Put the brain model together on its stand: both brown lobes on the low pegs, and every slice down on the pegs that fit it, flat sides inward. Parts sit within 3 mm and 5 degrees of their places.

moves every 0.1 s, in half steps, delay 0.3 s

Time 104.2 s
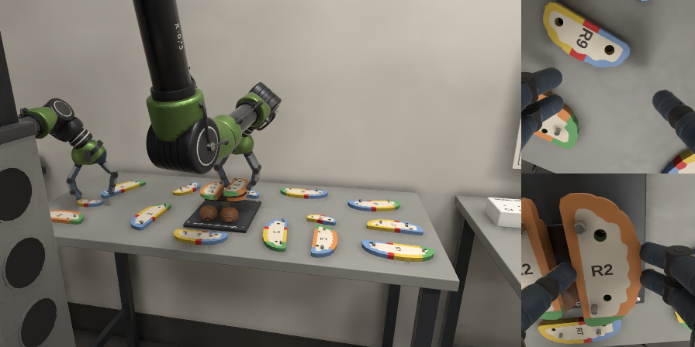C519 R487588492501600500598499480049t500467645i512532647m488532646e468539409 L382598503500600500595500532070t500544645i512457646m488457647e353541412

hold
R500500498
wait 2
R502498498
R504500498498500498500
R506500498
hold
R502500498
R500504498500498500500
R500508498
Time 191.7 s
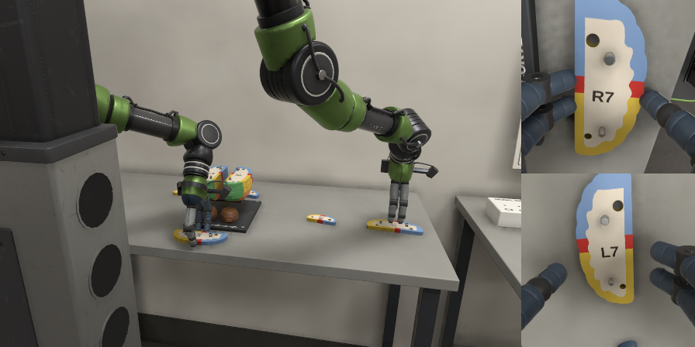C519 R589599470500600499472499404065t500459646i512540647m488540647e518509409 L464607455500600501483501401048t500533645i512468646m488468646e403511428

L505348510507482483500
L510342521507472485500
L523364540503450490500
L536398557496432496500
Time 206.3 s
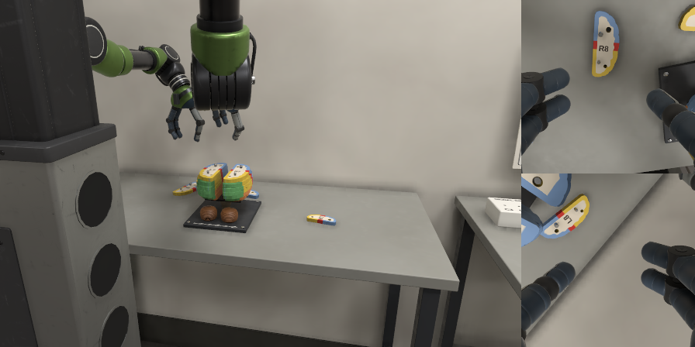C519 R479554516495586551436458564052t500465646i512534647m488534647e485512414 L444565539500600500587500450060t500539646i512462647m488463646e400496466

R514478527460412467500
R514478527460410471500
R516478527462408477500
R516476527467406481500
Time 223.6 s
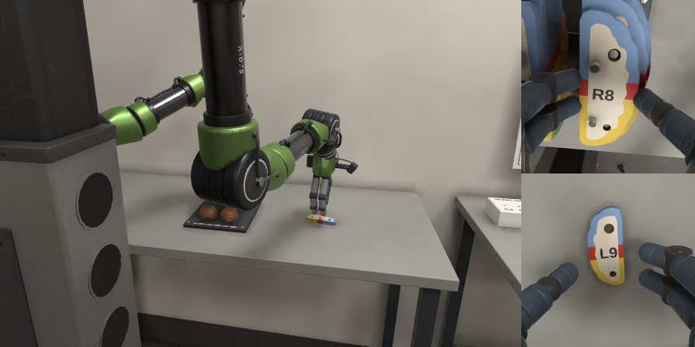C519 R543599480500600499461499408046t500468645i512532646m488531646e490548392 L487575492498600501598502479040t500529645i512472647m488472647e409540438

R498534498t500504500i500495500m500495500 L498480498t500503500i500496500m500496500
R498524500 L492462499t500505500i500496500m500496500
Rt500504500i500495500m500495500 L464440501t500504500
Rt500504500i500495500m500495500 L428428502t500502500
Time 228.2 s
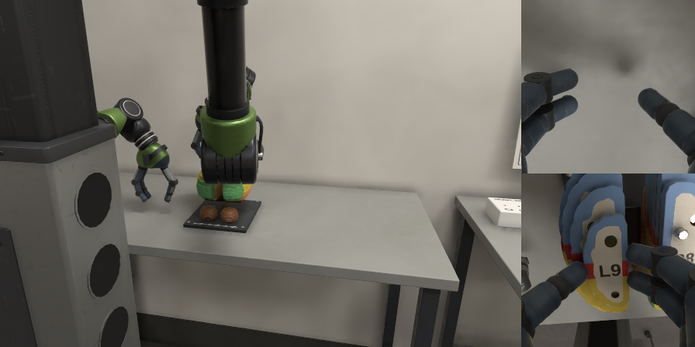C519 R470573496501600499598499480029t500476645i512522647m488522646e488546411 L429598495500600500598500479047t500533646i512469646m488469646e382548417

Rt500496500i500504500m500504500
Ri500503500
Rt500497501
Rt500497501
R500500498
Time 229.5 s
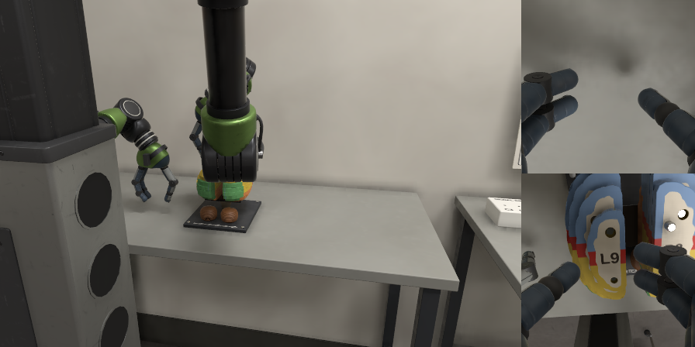C519 R471566496501600500598499480041t500470645i512528647m488528647e488545413 L429598495500600500598500479047t500533646i512469646m488469646e382548417

hold
hold
hold
R498496498 L500496498
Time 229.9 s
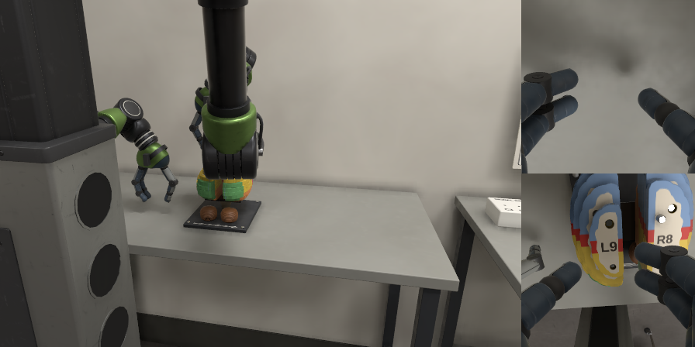C519 R471561495501600500598499480041t500470645i512529647m488528647e488545415 L429598495500600500598500479047t500533646i512469646m488469646e382548417

R498486498e500486502 L500486498e500486502
R498470498e500470502 L500470498e500470502
R500452498e500454502 L500452498e500454502
R500438498e502446504 L500438498e500446502
R500432498e502442506 L500432498e500444502
R500434498e502442506 L500434498e500444502
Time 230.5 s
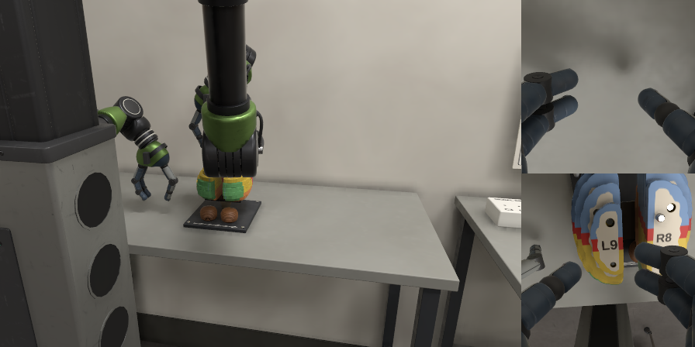C519 R470559495501600500598499480041t500470645i512529647m488528647e488543415 L429597495500600500598500479047t500533646i512469646m488469646e382547417

R500440498e500444502 L500440498e500444502
R500444498e500444502 L500444498e500444502
R500444498e500444500 L498444498e500444502
R500442498e500444500 L498444498e500444502
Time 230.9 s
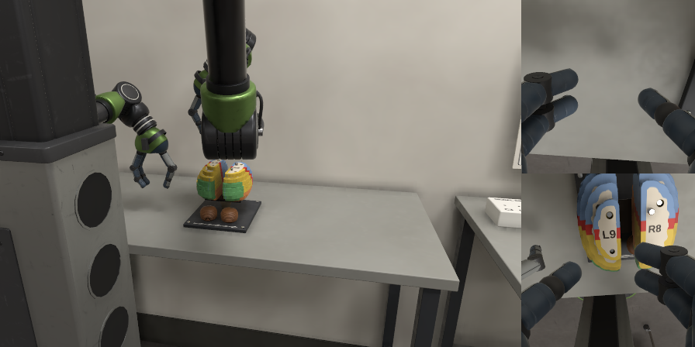C519 R470549495501600500598499480041t500470645i512529647m488528647e488534416 L429587495500600500598500479047t500533646i512469646m488469646e382538417

R500442498e500444500 L498442498e500444502
R498444498e500444500 L500444498e500444502
R498444498e500444500 L500444498e500444502
R500448498e500444498 L500448498e500444502
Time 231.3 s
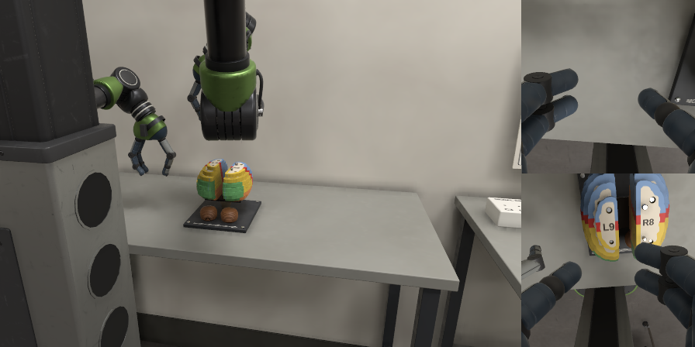C519 R471540495501600500598499480041t500470645i512529647m488528647e488525416 L429578495500600500598500479047t500533646i512469646m488469646e382529417

R500458498e500448494 L500458498e500446502
Re500464494 L500474498e500462502
hold
hold
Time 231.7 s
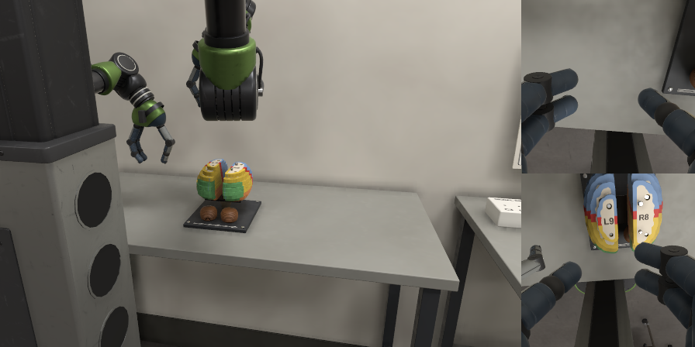C519 R470531496501600500598499480041t500470645i512529647m488528647e488517416 L429569495500600500598500479047t500533646i512469646m488469646e382520417

hold
hold
B500497500
B499486500
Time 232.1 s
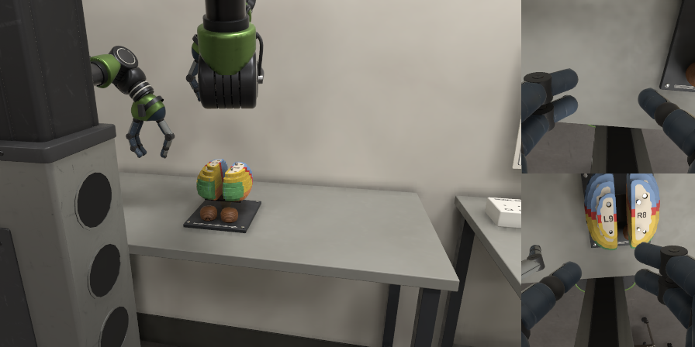C519 R470529495501600500598499480041t500470645i512529647m488528647e488512415 L429566495500600500598500479047t500533646i512469646m488469646e382515417

B498474499
L508496497500500500500 B497469499
L512496495 B498475499
hold
R490498501500500500500
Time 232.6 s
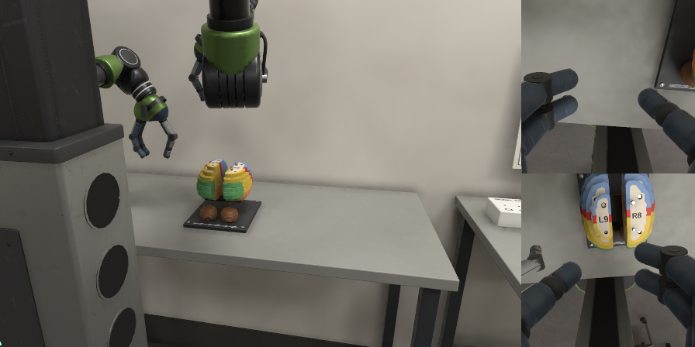C519 R474528495501600500598499480041t500470645i512529647m488528647e494512414 L432566494500600500598500479047t500533646i512469646m488469646e388515416

hold
hold
hold
hold
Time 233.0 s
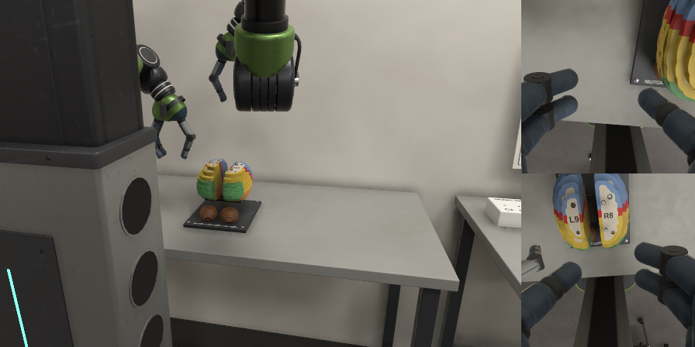C519 R485529491499600500598501480041t500470645i512529647m488528647e500512412 L443565491499600500598501479047t500533646i512469646m488469646e394515414

hold
hold
hold
hold
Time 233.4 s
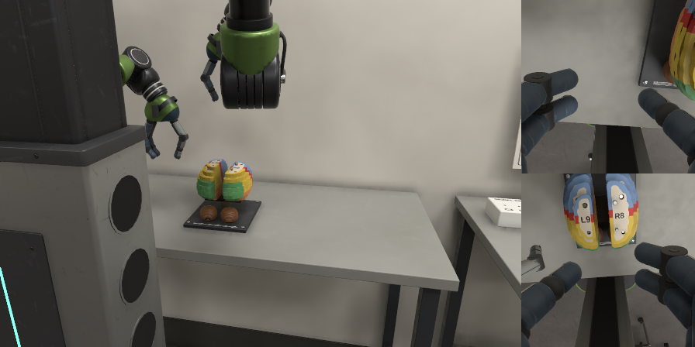C519 R481528493501600500598499480041t500470645i512529647m488528647e500512412 L439566492500600500598499479047t500533646i512469646m488469646e393515414

hold
R496498498
hold
hold
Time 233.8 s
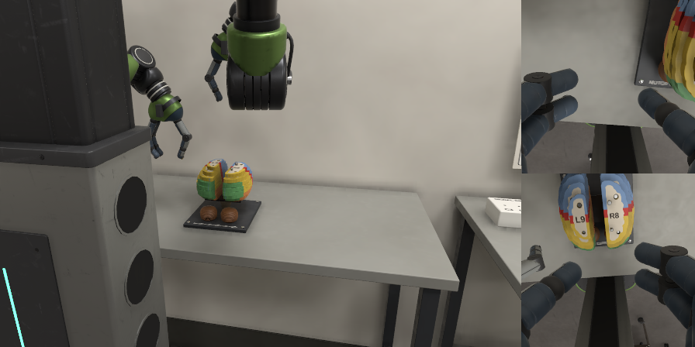C519 R483528492500600500598500480041t500470645i512529647m488528647e500512412 L441566491500600500598500479047t500533646i512469646m488469646e394515414

R511498493500506500500 L490504499500508500500
R523498486500514500500 L471512506500518500500
R551498470500530500500 L435530515504540500500
R580496452500548500500 L394548526508564499500
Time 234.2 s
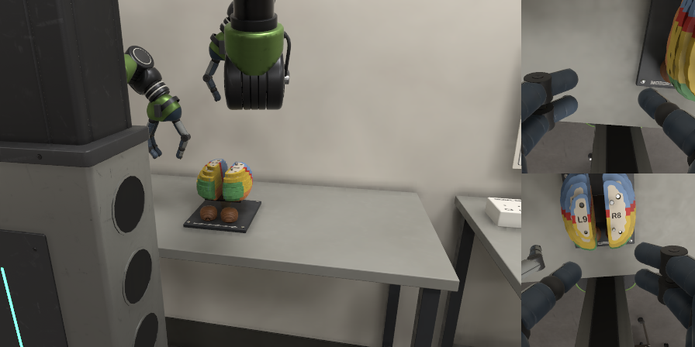C519 R482528492500600500598500480041t500470645i512529647m488528647e500512412 L440566492500600500598500479047t500533646i512469646m488469646e394515414

R603494438500560500500 L367562532520582502500
R616494431500568500500 L355568531530590502500
R601494440500560500500 L351570531536592507500
R578496452500546498500 L349572530535594515500
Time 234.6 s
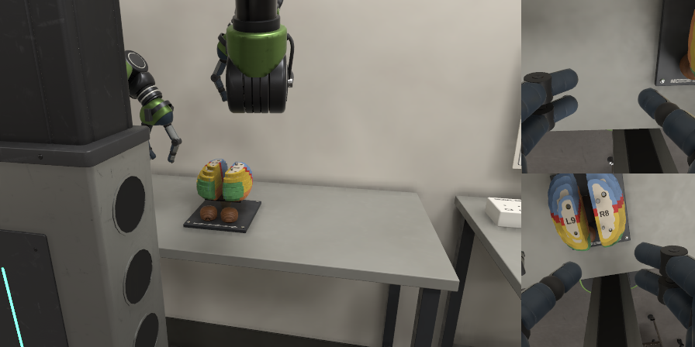C519 R488528489500600500594500467041t500470645i512529647m488528647e501513407 L432570494500600502592500462047t500533646i512469646m488469646e394515416

R549496470500528498500 L347572534524596522500
L345574538512596529500
L348572540492592527500
L357568539472588522500
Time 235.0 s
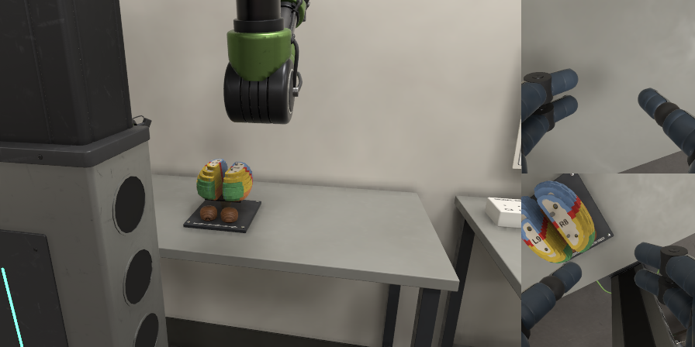C519 R505527479499600500578501438041t500470645i512529647m488528647e502515396 L409581500503598519563513424047t500533646i512469646m488469646e392515417

R500500498500502500500 L383554531463572515500
L416540522463552507500
L451522510474532504500
R500498496
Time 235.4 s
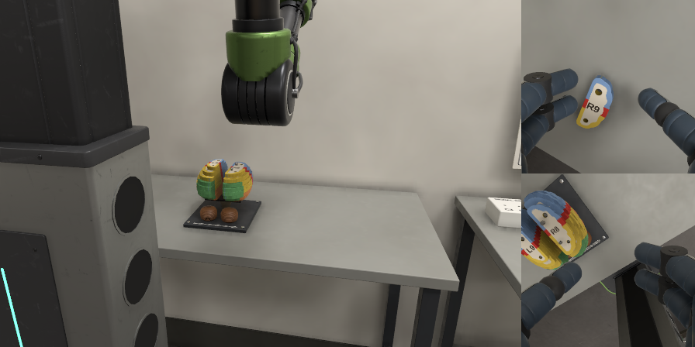C519 R508527478500600500575500433041t500470645i512529647m488528647e502515394 L385593506501598519516518403047t500533646i512469646m488469646e390513430

hold
hold
hold
L500500500
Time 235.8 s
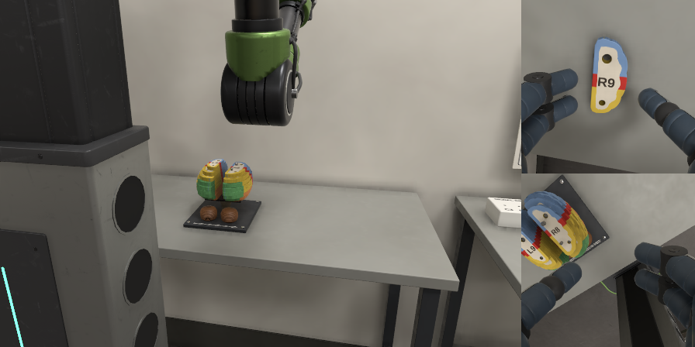C519 R508527478500600500574500433041t500470645i512529647m488528647e502515394 L374599509501600502492502400047t500533646i512469646m488469646e386507447

hold
hold
L498512498
L496528496
